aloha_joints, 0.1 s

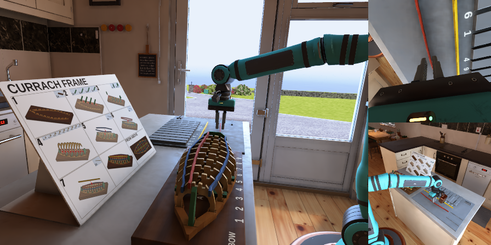R joints 25 -2 107 0 75 69, 579 -244 45, 0 0 -100, 100 -8 0, 15. Camera 573 828 309, 15 -96 -23, -99 -16 3
[0.442, -0.027, 1.863, 0.003, 1.302, 1.209, 0.13]

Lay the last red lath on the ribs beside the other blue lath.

[0.439, -0.027, 1.865, 0.003, 1.301, 1.212, 0.13]
